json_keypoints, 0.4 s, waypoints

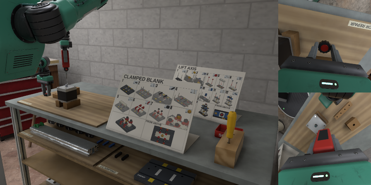R 570 116 301, -2 0 -100, 71 70 -1, 42. L 516 248 79, 1 1 -100, 19 98 1, 39. Base. Camera -552 -855 490, 89 37 -28, 39 -92 0
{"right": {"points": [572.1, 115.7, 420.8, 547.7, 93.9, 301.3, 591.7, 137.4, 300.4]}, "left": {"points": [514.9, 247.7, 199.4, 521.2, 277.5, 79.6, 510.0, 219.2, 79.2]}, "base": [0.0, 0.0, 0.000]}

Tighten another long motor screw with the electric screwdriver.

{"right": {"points": [571.2, 114.9, 408.3, 552.1, 98.2, 288.6, 586.5, 132.2, 288.1]}, "left": {"points": [522.2, 276.4, 284.2, 526.2, 296.7, 164.3, 519.0, 257.2, 164.1]}, "base": [0.1, 0.0, 0.000]}
